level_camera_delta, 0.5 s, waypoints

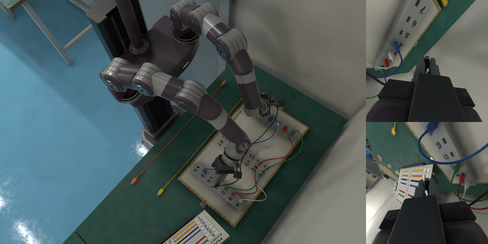R 17 1151 258, -44 73 -52, 80 59 15, 15. L 281 1148 623, 45 73 52, 5 -60 80, 15. Base. Camera 1305, -9 90 42, 99 10 0

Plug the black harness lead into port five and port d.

R509546511460581440485 L490545489445418453485 B500500500
